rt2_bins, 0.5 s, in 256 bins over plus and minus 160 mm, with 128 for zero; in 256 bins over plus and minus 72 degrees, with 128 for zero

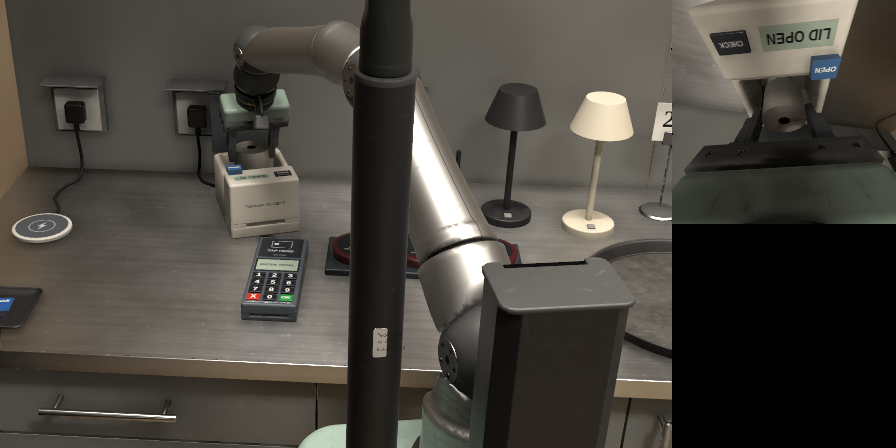R 754 240 112, 36 6 -93, -16 99 0, 59. Base. Camera -839 284 790, 88 -11 -46, -12 -99 1

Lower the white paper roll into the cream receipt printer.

0 128 128 93 128 128 128 141 128 128 128
